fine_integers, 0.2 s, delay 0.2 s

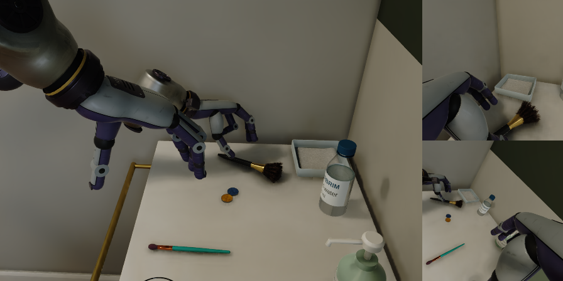R 568 -223 1033, 0 0 -100, 100 0 0, 106, tips 16 -12 136, 28 115 137, 6 116 138, -18 116 134. L 855 57 813, 34 -42 -84, -91 -37 -19, 56, tips 16 -15 137, 26 -88 138, 6 -88 138, -11 -29 86. Camera 492 -634 1360, 31 76 -57, 93 -38 0
56795,-22309,103268,-22184,-22227,-7,10560,1640,-1215,13572,2838,11469,13733,550,11575,13786,-1762,11578,13387,85542,5720,81309,23380,-16734,8187,5643,1649,-1474,13691,2579,-8757,13818,550,-8775,13802,-1075,-2867,8620

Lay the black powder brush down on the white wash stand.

56797,-22323,103261,-22192,-22226,0,10560,1639,-1214,13573,2838,11469,13733,550,11575,13786,-1762,11577,13388,80728,5257,87122,23426,-16723,7934,10560,1626,1198,13516,2882,-11456,13732,550,-11577,13718,-1067,-3024,8778
